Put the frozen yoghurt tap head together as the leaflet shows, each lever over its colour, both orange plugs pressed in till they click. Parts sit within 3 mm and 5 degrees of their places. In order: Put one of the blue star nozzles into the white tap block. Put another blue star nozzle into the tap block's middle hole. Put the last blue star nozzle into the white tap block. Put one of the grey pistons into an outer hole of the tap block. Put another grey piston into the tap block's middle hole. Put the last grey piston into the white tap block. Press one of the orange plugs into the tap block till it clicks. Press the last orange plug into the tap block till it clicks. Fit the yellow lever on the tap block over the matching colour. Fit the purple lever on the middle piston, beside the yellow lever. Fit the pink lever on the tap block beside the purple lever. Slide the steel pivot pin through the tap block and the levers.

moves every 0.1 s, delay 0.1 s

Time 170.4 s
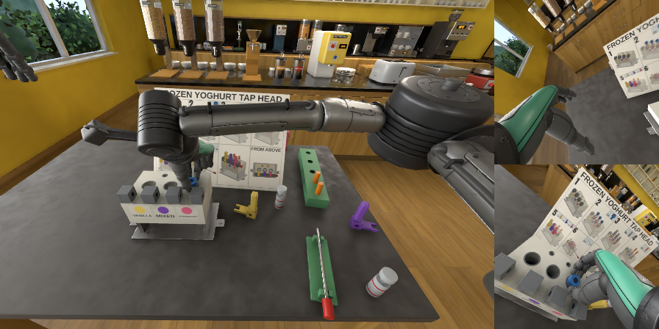C536 R467575332498600503499496600024t514527624i524566625m505567625r490543556l478542551e555525308 L393524336500600500521500402096t515512623i521394624m504394625r487393622l472396602e380525246 E488528

Rt501489499m501506500r500499505l501498506
Rt501492499r500499503l500499503
Rr500500502l500500503
Rt500502501r500500502l500500502
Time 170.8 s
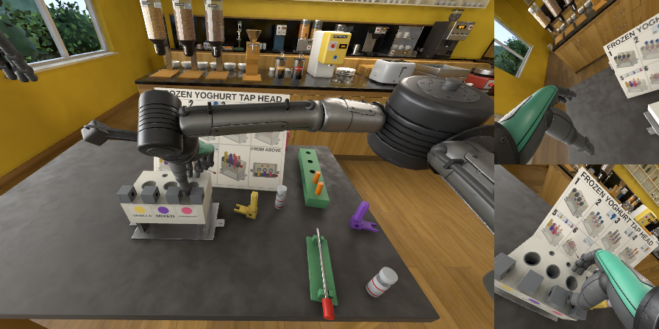C536 R467575332499600503499497600044t515515624i524574625m506574625r490541562l478540556e555525308 L393524336500600500521500402096t515512623i521394624m504394625r487393622l472396602e380525246 E488528

Rt500504501r500500502
Rt500505501r500500502
Rr500500502l501500501
R500501500t499503500
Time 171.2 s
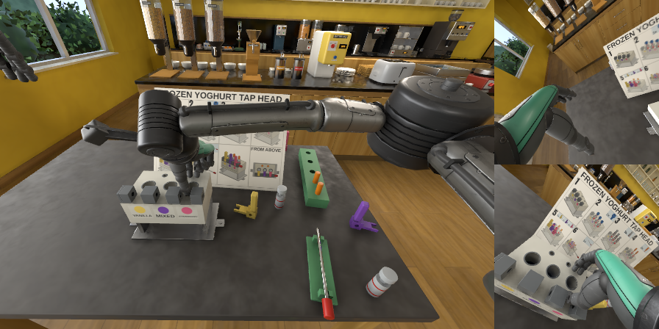C536 R467575332498600503499497600041t515518625i524574625m506574625r490541565l478540558e555525308 L393524336500600500521500402096t515512623i521394624m504394625r487393622l472396602e380525246 E488528

R500497500r500499501
R501489500r500499501l500499501
R501479500501500500500
R500472500t500499500e499486497
